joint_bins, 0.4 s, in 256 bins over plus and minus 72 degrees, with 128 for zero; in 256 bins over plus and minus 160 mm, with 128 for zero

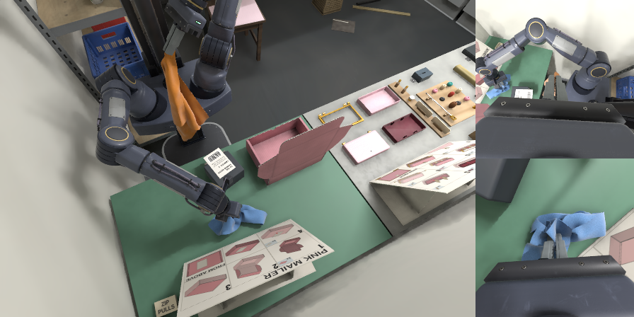R joints 1 75 37 54 -51 62 -104, 634 10 852, 7 23 -97, 62 75 23, 5. L joints -35 -14 7 101 15 71 -41, 256 11 1300, 13 -70 -71, -98 -18 0, 2. Torso joints 530. Base. Camera 859 -40 1754, -42 16 -89, 41 91 -3

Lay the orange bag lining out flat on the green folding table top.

116 139 129 113 126 130 131 14 128 128 128 128 128 128 128 10 129 128 128 128
